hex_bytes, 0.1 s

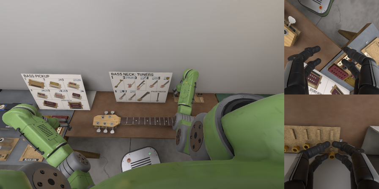R 307 735 477, -1 100 8, -100 0 -4, 3, tips 19 -10 144, 18 9 144, -18 16 146, -18 -16 146. L -492 651 156, 0 100 0, -78 0 -63, 55, tips 19 36 147, 18 -36 147, -18 -36 147, -18 35 147. Base. Head -16 57. Camera 786, 0 84 54, 100 0 0

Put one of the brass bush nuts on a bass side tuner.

8118237698037F77E3F5F8008007F38007E68008007F37F380080D7F3800800800800800800900800800800800800800800800800800800800800800800800800
